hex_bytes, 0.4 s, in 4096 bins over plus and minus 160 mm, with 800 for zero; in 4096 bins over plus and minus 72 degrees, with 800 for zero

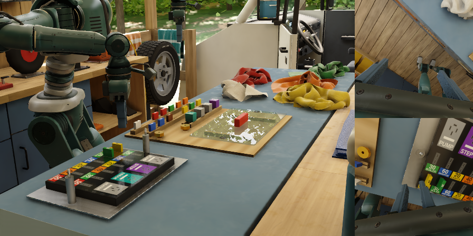R -160 338 1119, 0 100 0, 4 0 -100, 25. L 4 202 1916, 0 100 0, -3 0 -100, 110. Base. Camera 435, -1 29 96, 100 3 0

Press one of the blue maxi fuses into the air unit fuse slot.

91F5EE7F08047FF636C69800800800800800800000800800800
